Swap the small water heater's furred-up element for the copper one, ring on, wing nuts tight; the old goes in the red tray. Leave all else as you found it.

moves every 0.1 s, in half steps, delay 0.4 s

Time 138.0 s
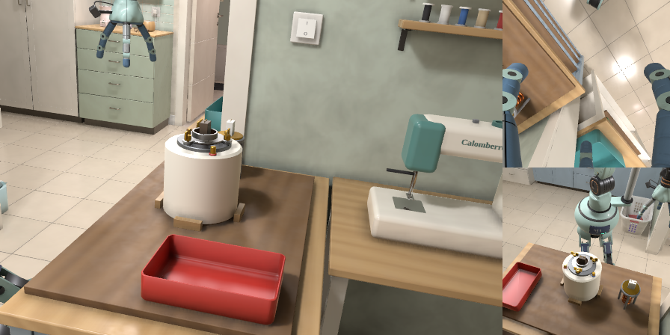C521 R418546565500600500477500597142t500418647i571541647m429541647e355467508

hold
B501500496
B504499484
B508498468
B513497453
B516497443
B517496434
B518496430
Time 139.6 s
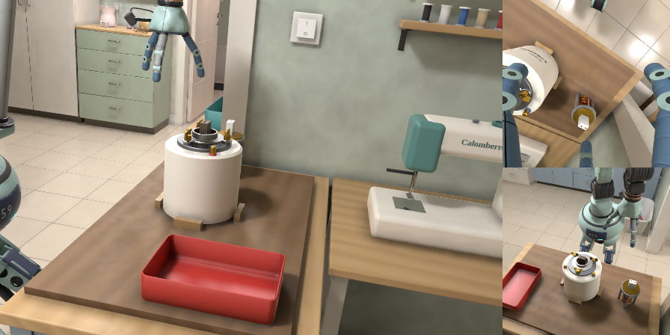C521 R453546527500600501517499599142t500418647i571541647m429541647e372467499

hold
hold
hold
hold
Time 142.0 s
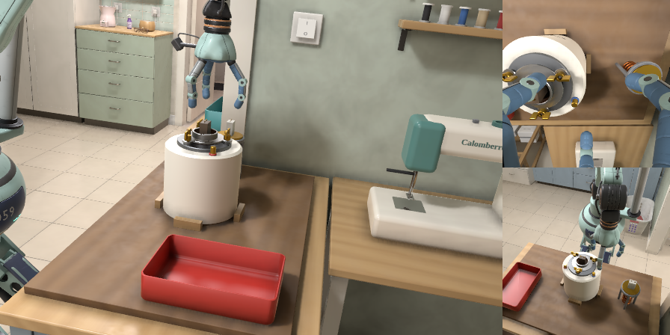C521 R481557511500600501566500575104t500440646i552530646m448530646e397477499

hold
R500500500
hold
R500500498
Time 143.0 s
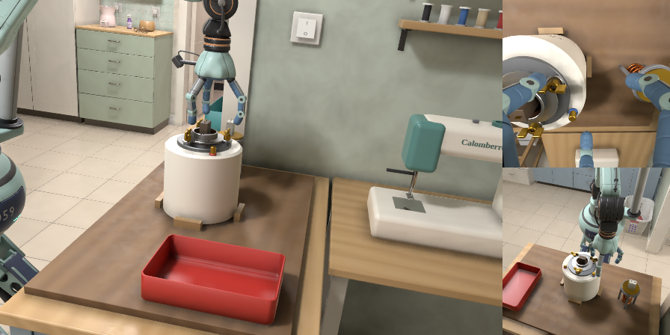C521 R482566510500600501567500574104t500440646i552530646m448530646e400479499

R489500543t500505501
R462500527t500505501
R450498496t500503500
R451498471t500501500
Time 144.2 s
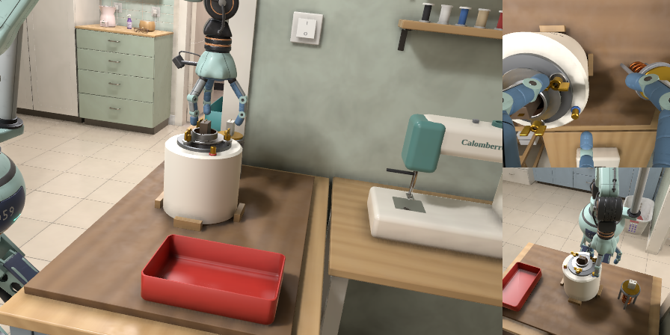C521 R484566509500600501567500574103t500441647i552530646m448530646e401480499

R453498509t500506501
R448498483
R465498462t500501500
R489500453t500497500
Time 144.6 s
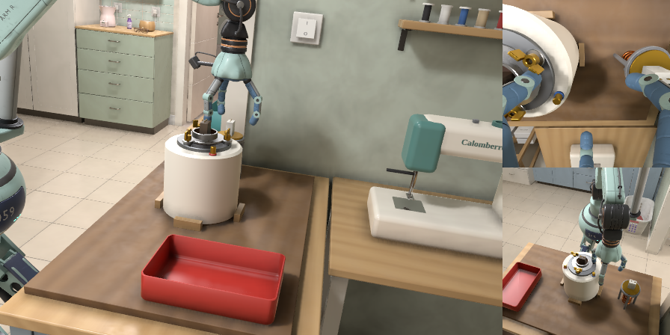C521 R490566515500600500567500575107t500434646i552530646m448530646e407484502

R522500464t500495500
R546500483t500494500
R553500511
R544500534
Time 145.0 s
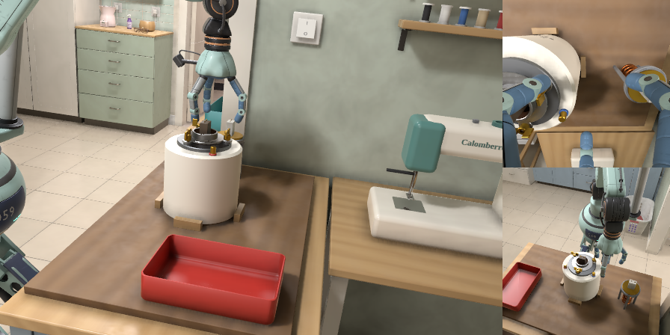C521 R481566513501600500566499575100t500445647i552530646m448530646e399478500

R517500544t500503500
R487500544t500505500
R461498522t500505500
R446498495t500504500
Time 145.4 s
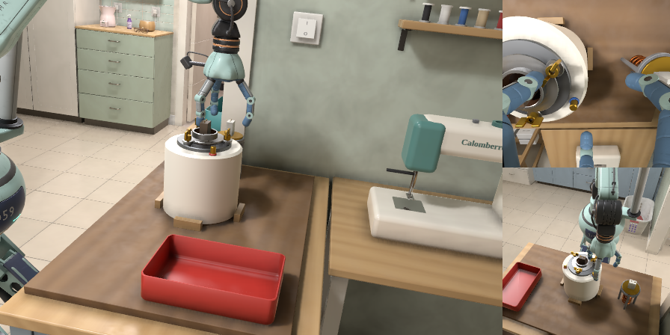C521 R488566510500600501567500574107t500436647i552530646m448530646e405482499

R457498471t500501500
R477500454
R511500457t500496500
R539500471t500495499
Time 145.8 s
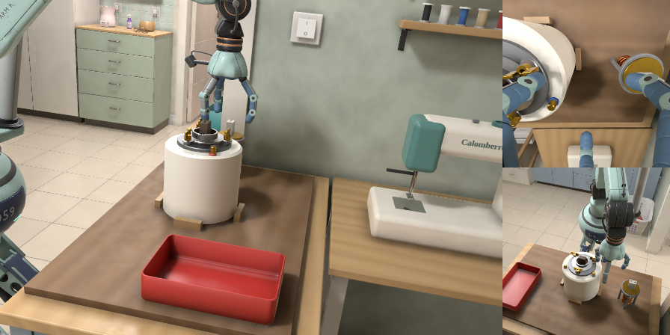C521 R487566517500600500566500575104t500440647i552530646m448530646e404482502

R553500499t500495499
R552500527t500497500
R527500545
R500500547t500504501
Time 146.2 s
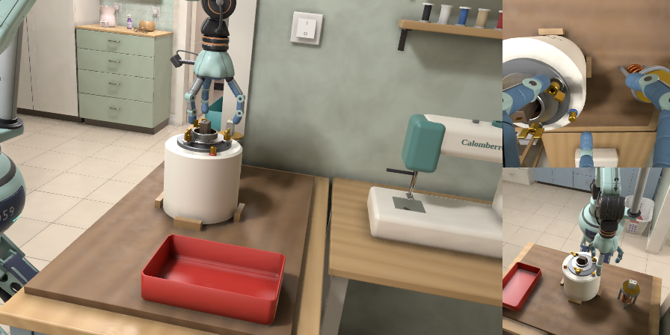C521 R482565510500600501567499575101t500443647i552530646m448530646e400478499

R470500528t500506501
R450500506t500506500
R451498480t500503500
R466498458
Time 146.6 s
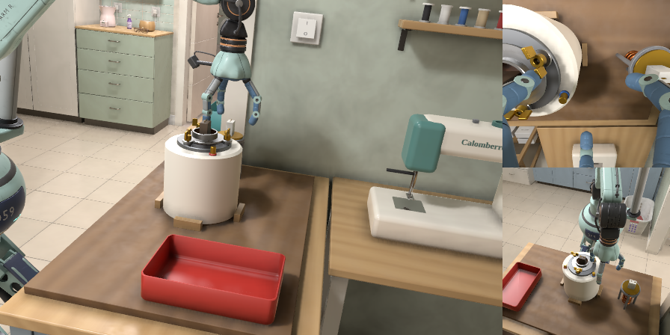C521 R491565513500600500567500575108t500434646i552530646m448530646e407484501

R497500456
R526500463t500495500
R542500484t500494500
R546500504
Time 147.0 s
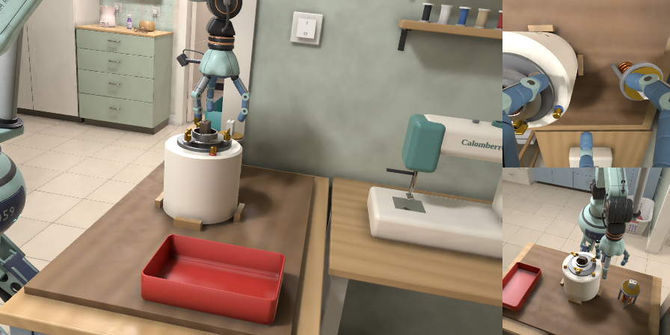C521 R483565515500600500566500575101t500444646i552530646m448530646e401479501

R533500519
R520500523
R507500514t500501500
hold
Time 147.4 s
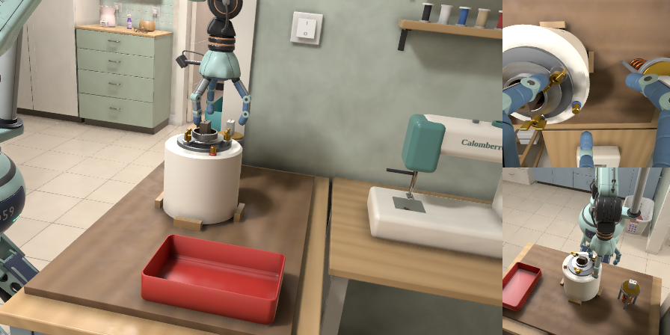C521 R486565509500600501567500574103t500441647i552530646m448530646e403481499

hold
hold
R499484496
R495468493
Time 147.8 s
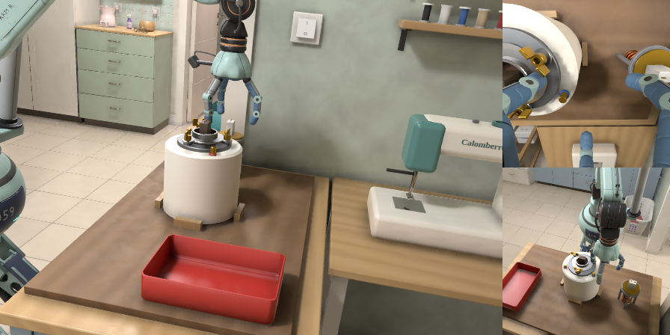C521 R491565512500600500567500575104t500439647i552530646m448530646e407484500

R488470487500498500500
R481482484500496500500t500506500i494497500m506496500
R479494485500496500500t500512500i489493500m511493500
R481498486500496500500i489493500m511493500
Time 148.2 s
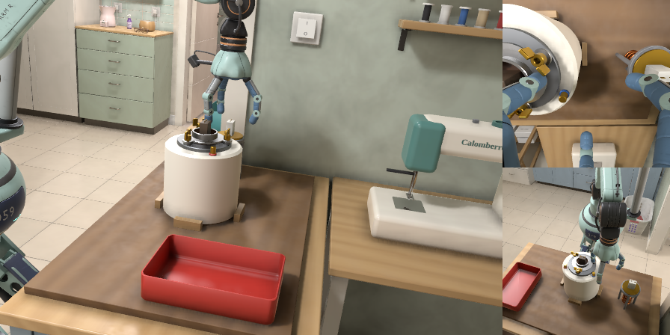C521 R490564512500600500567500575104t500440647i552530646m448530646e407484500

R482502486500496500500t500508500i489494500m511494500
R482502488500496500500t500504500i489494500m510494500
R480502488500496502500t500503500i490494500m510494500
R482500488498496502500t500511500i490494500m510494500
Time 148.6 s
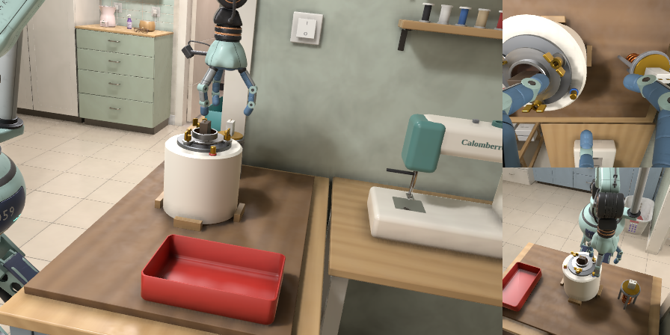C521 R487559509500600500565499576093t500445647i547528646m453528646e402480499

R482500486498496500500t500512500i490494500m510494500
R482502486500496500500t500512500i490494500m510494500
R482500486500496500500t500512500i491495500m509495500
R482500488500496500500t500512500i496498500m504498500
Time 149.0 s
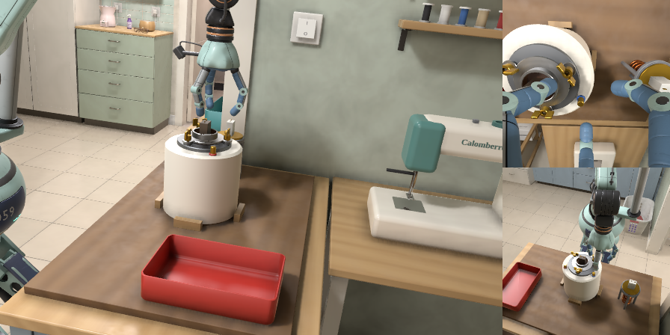C521 R483560506500600501562500578069t500453647i535520646m465520646e399478498

R482500488500496500500t500505500i497498500m504498500
R484502488t500505500m502499500
R489502494500498500500t500505498i492495497m508495497
R496500497t500503500i499500500m501499500
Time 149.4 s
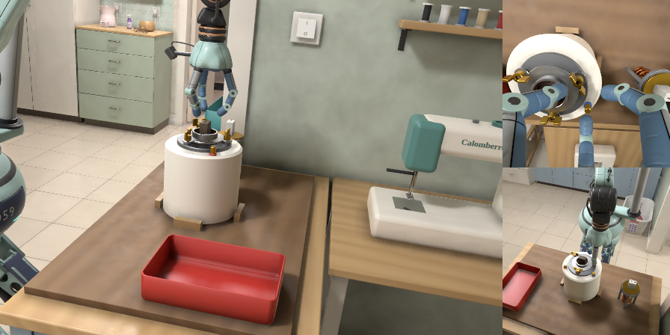C521 R479560503500600500560500580042t500467647i524514647m476514646e395476497

Rt500506498i492496497m508496497
Rt500499501i503502502m497502502
R500504500m497502501
R500518500
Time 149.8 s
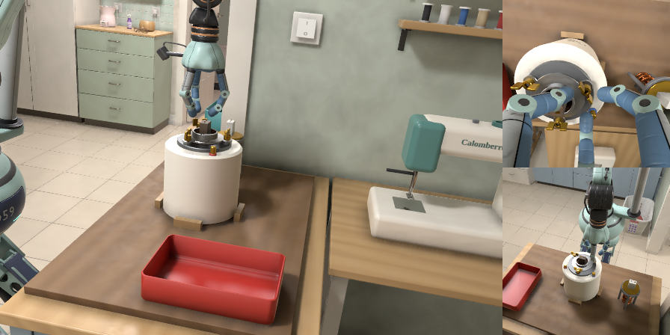C521 R475560501501600500558500581031t500476646i520511646m480511646e392474496

R500532500
R500536500i501500500
R500530500
R498516500
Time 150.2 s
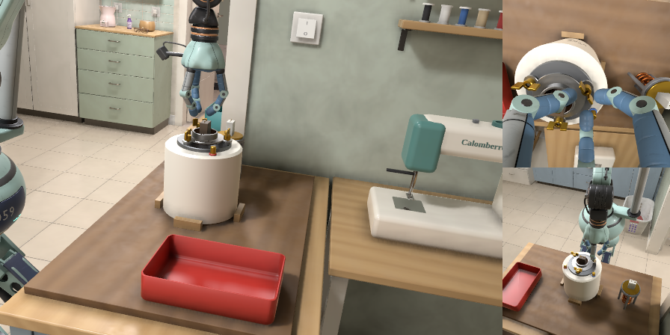C521 R476560501501600500558500581027t500478646i518511646m482511646e392474496

hold
hold
Rt500506500i494497500m505497500
Rt500512500i489494500m510494500
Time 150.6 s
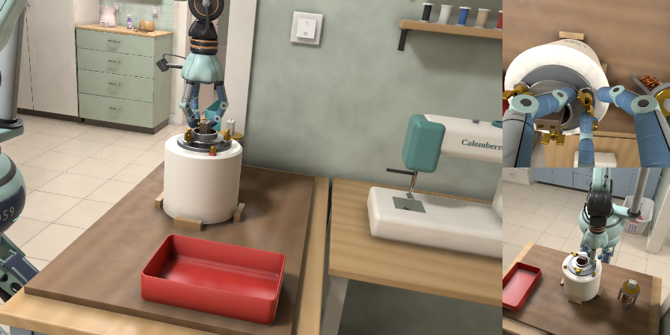C521 R476567501500600500558500581031t500477647i520512647m480512646e394475496

Rt500512500m510494500
Rt500502499i497498498m503498499
Rt500502497i496498496m505498496
Rt500501497m503500496
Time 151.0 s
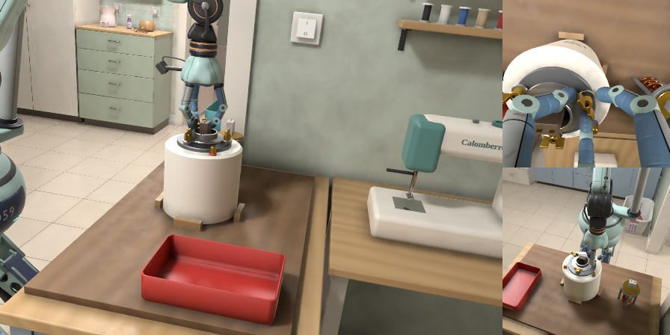C521 R475568501501600500558500581026t500479647i518510647m481511647e394475496

R500500500t500505499i494496498m506498498
R500500500t500505499m505499499
hold
Ri494497497
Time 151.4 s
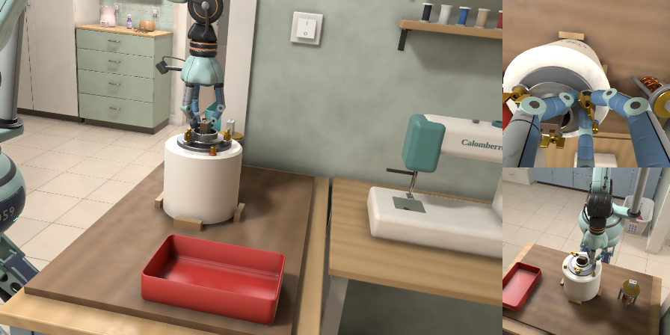C521 R475568501501600500558500581014t500485646i513507646m486507646e394475496

hold
R500500500500498500500
R500496500500488500500m505500498
R500492502500480500500
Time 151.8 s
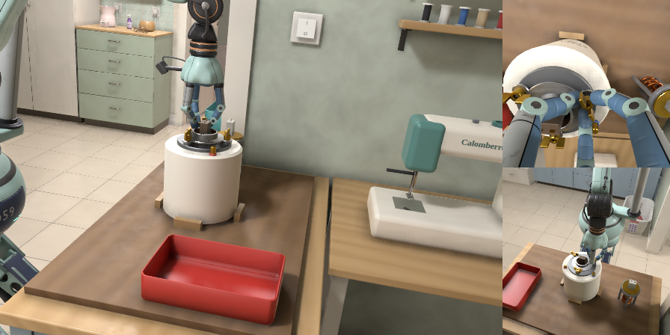C521 R475568501501600500558500581012t500486646i512507647m487506646e394475496

R500486502500478502500
R500480498500480502500
R502466490
R500456480
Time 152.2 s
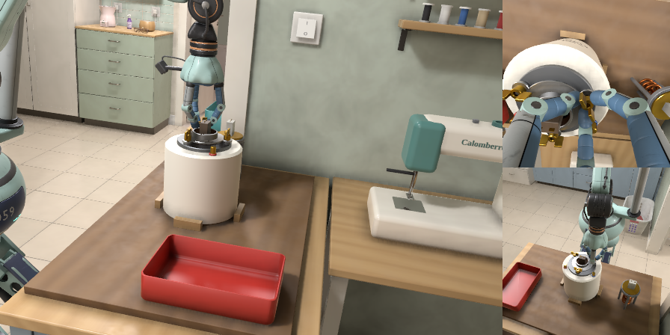C521 R475567501501600500553500585012t500487646i512507646m487507646e394475496

R500468449500504500500
R503484417500508500500
R504496395500510500500
R501500388500510500500
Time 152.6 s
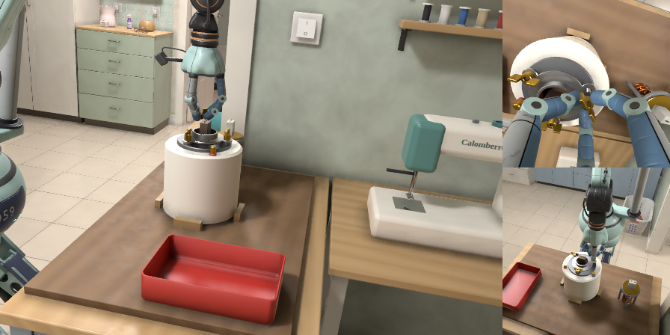C521 R476561500500600500544500590012t500487646i512507646m487507646e393475496

R501500386500510500500i493495496m505500498
R501502388498512500500i492495496m506500498
R495512389498512500500i493495497m505500499
R484522392498510500500i492495496m506500498
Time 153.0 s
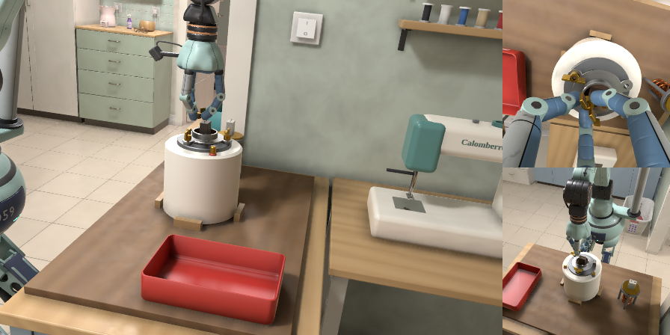C521 R476558481500600501549500587012t500487646i513507646m487507646e392474491

R471538404498510500500t500504498
R460554416498508500500i491495495m508499497
R449566430500508502500i490495495
R443574441500508502500
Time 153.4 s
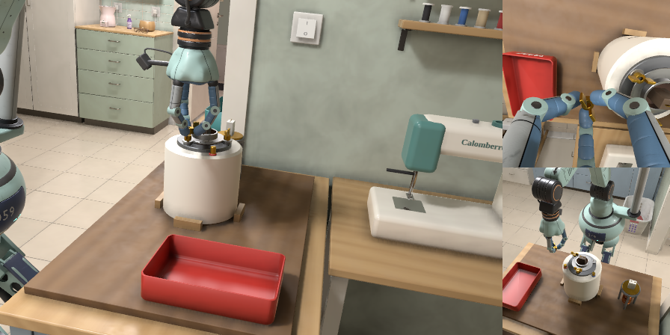C521 R474560457500600501556499583012t500487646i513507647m487507646e395476484

R439580448498506500500t500503499i492496496m505499498
R438580452498506500500t500504498m506499497
R438580452498506500500i491495495m507499497
R440580453500506500500i490495495
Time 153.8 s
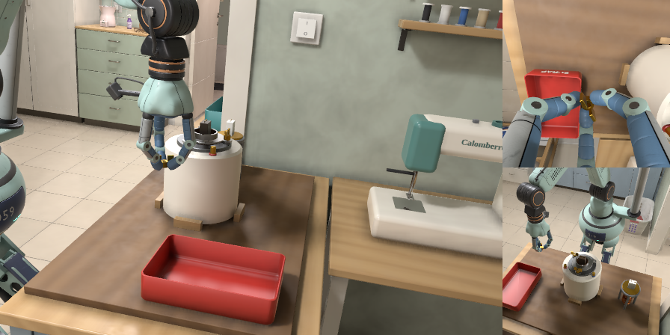C521 R465572440500600501561499579011t500487646i513507646m488507646e394478478

R444580456
R452580464498504500500i491495495
R472576478
R488568491
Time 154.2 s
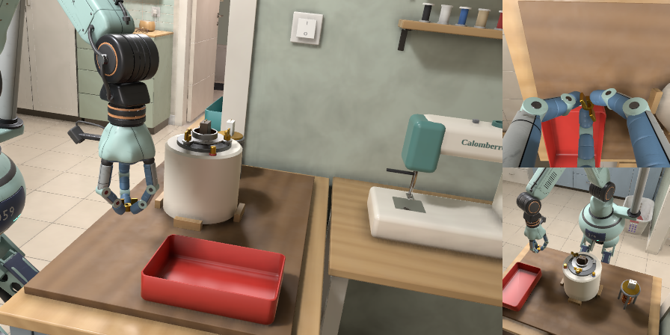C521 R451590429500600500565500576011t500487646i513507646m488507646e394479473

R496554499500500502500t501502499i492496496m505500498
R500534502i492497496
R502516500t501501500m504500499
R500504500
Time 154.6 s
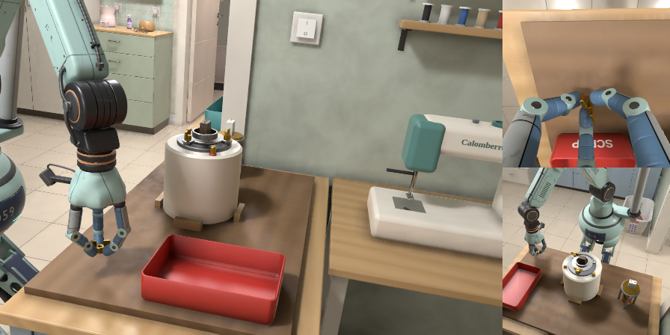C521 R443607422501600500567500575011t500487646i513507646m488507646e397483465

Rt501503499m505500498
Ri491496496m506499498
R500500500t501504498m507499497
Rt501504498
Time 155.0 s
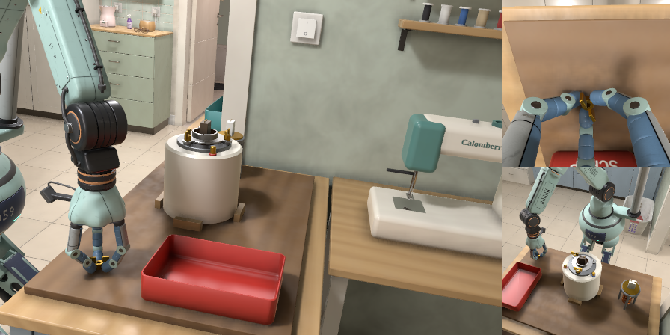C521 R443613423500600500566500575012t500487646i513507646m487507646e400487462

Rt501504498
Ri490495495
Rt501503499i492496496m506499498
Rt500501499i497498498m502500499
Rt500499500i501500500m499500500
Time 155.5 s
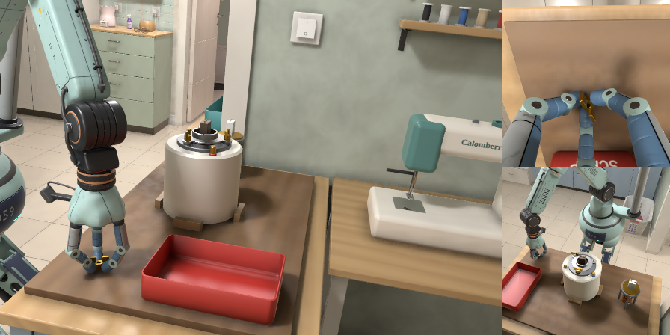C521 R443613423500600500566500575011t500487646i512507646m487507646e400487462

Rt500497500i502502500m498502500
Rt500495500i504502500m496503500
Rt500492500i506504500m494505500
Ri507504501
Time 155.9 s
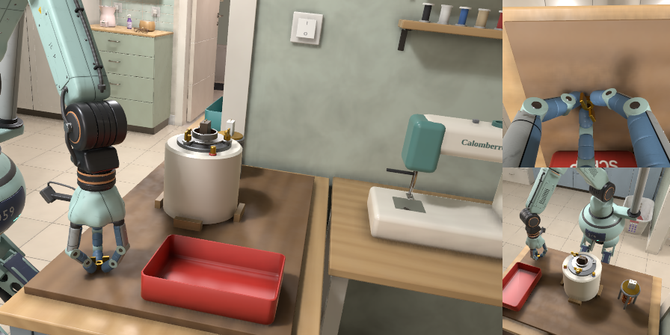C521 R443613422500600500566500575012t500487646i513507646m487507646e400487462

Rt500496501i504503501m497502501
Rt500498501
R500484500
R502460500t500496500i505503500m496502500
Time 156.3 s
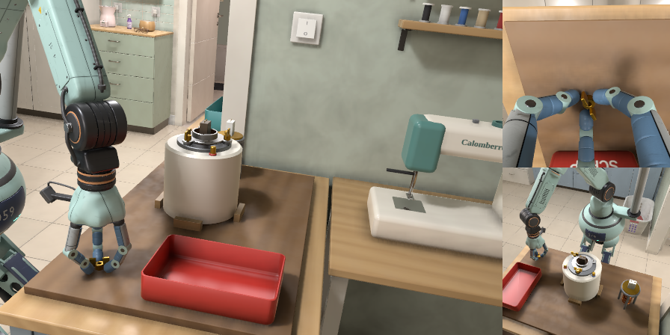C521 R443613423500600500567500575023t500481646i517510646m483510646e400487462

R506436509500508500500t500484500i514508500m486508500
R512422521500516500500t500473500i523513500m476513500
R519416535500526500500t500466500i529517500m470517500
R527412548500538500500
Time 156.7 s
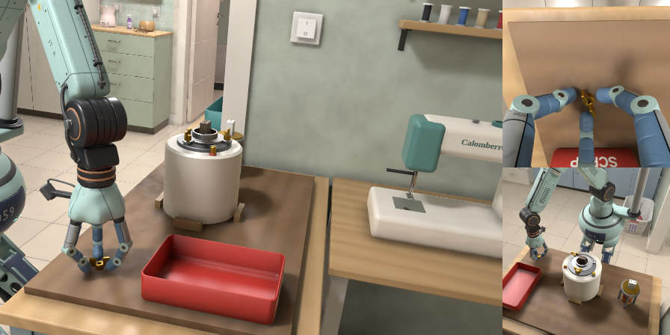C521 R443611423500600500566500575029t500478647i520512647m481511647e400486463

R531416558500544500500
R533416558500544500500
R531416556502544500500t500499500
R533414558502546498500i501500500
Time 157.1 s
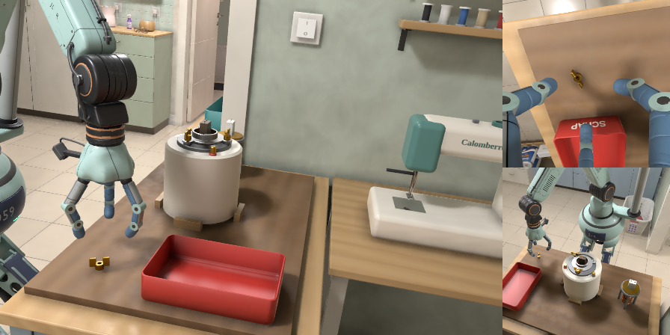C521 R446593428500600500577500564086t500447647i543525647m456525647e394479470

R535420558500554498500
R539426559500568500500
R541442556502584500500
R543460550502596498500
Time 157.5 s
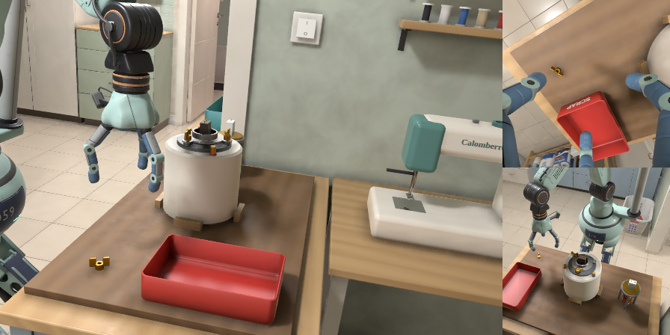C521 R453575441500600500594500534104t500439647i552530647m448530647e387473479

R540478541500602500500
R538492534500604500500
R535500530500596498500
R529502527500588498500
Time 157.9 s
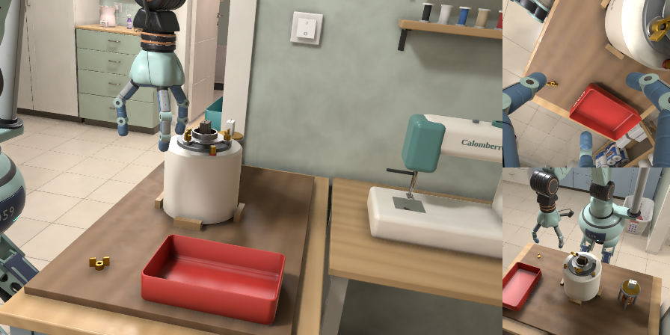C521 R461560453500600500598500479105t500439647i552530647m448530647e385471485

R523514519500568498500
R514526511500544498500
R507534506500520500500
R502534502500506500500
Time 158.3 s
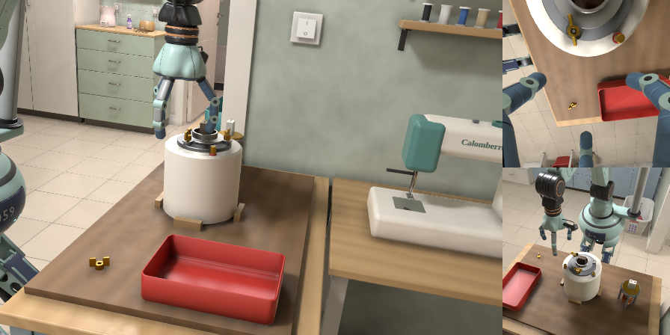C521 R470558461499600499558500419105t500439647i552530647m448530647e390473486

R500522500
R500508500
hold
hold
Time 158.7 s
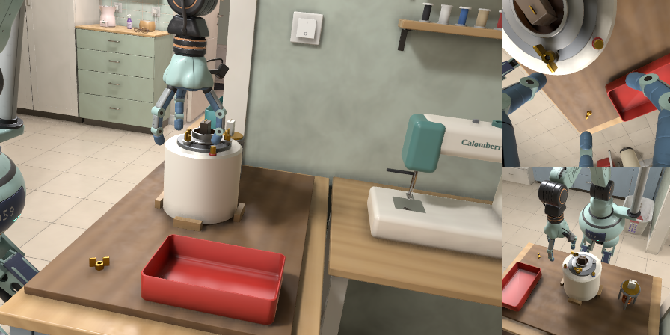C521 R472564463499600499533500405105t500439647i552530647m448530647e393475485

R509500488
R521500480502500500500
R535500489
R543500507
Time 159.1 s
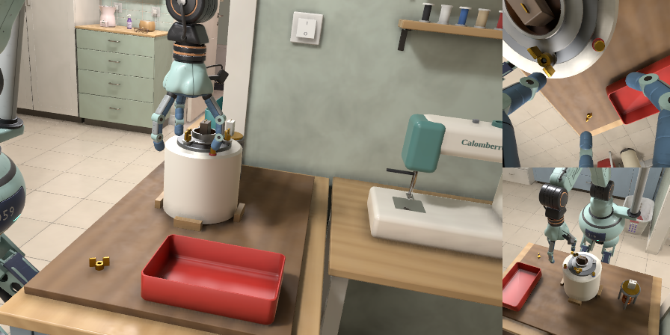C521 R472566463500600499532500405105t500439647i552530647m448530647e394476485

R534500534
R514500552t500501500
R487500550
R466500536t500497499
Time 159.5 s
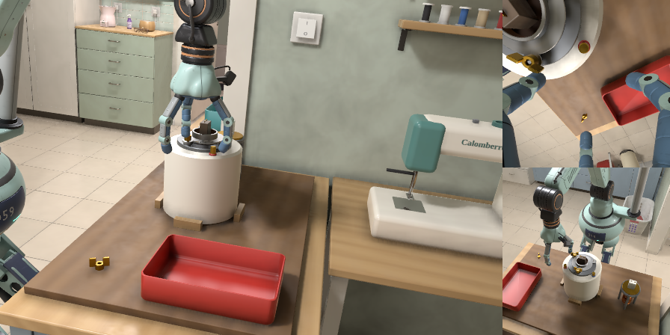C521 R478566460499600501533501406105t500439647i552530647m448530647e398478484

R456498503t500495499
R461498471t500494499
R482500451t500495500
R504500444
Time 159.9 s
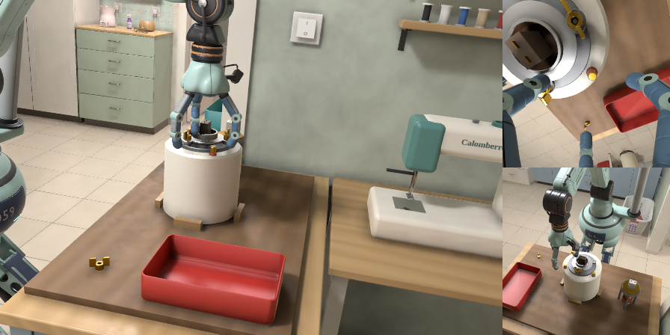C521 R479566470500600500533500405102t500444647i552530647m448530647e399479486

R529502459t500502501
R544502487t500505501
R538502522t500507501
R525500548t500506500
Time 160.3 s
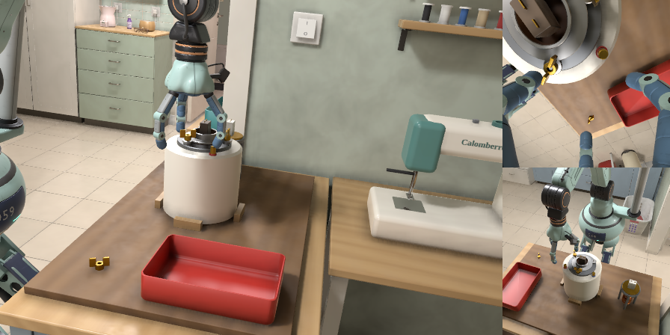C521 R473566464500600501532501405108t500434646i552530647m448530647e394476486

R497500554t500503500
R474498546
R459498518t500496500
R456500485t500494500
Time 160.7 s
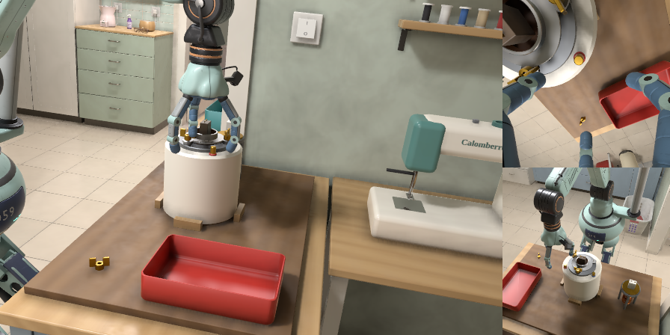C521 R480566463499600501533501406104t500440647i552530647m448530647e400480484

R470500457
R493500443t500497500
R520500453
R538500473t500503500
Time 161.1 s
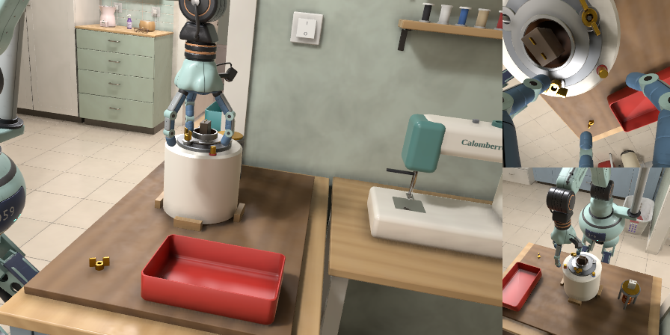C521 R475566470500600500532500405102t500443647i552530647m448530647e396477487

R542500507t500505500
R533500538t500505500
R509500553t500503500
R485500552
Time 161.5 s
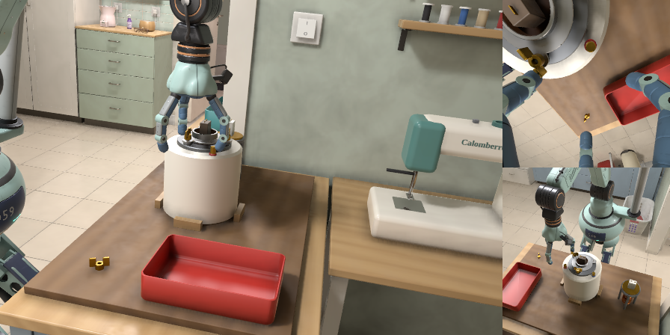C521 R476565461500600501533501405108t500435646i552530647m448530647e396477484

R463500529
R455498501t500495500
R464498468t500494500
R480500447t500495500
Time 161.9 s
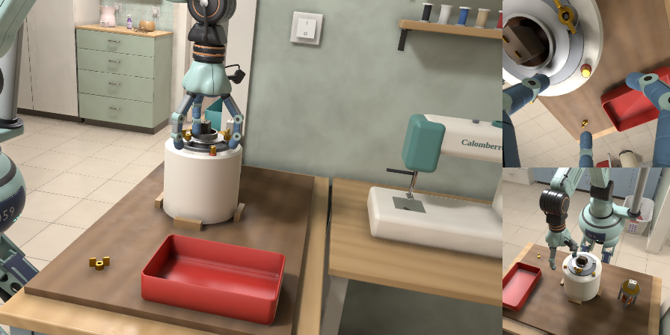C521 R480565468499600500533500406101t500445647i552530647m448530647e400480485

R510500445
R533500460t500502500
R542502494t500505500
R537502526t500506500
